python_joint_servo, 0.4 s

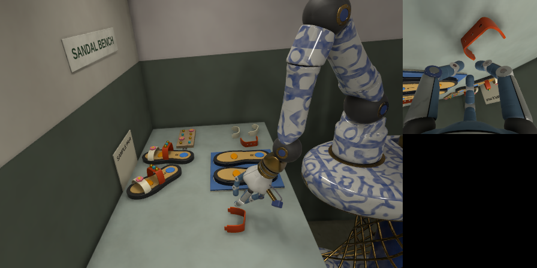R joints -31 33 -3 140 64 -27 -42, 440 80 68, 49 -23 -84, 87 14 47, 26, tips 0 -21 147, 18 10 147, -18 11 147. Torso joints 572. Base. Camera 488 747 638, 8 -89 -44, -100 -4 -9
arm.servo_j([-0.537, 0.570, -0.048, 2.437, 1.123, -0.478, -0.730])
arm.gripper.move(0.026)
arm.move_thumb(0.000, -0.021, 0.147)
arm.move_index(0.018, 0.010, 0.147)
arm.move_middle(-0.018, 0.011, 0.147)
torso.move(0.572)
base.move(0.000, 0.000, 0.000)

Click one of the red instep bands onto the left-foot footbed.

arm.servo_j([-0.522, 0.620, -0.032, 2.420, 1.079, -0.492, -0.681])
arm.move_middle(-0.019, 0.010, 0.147)
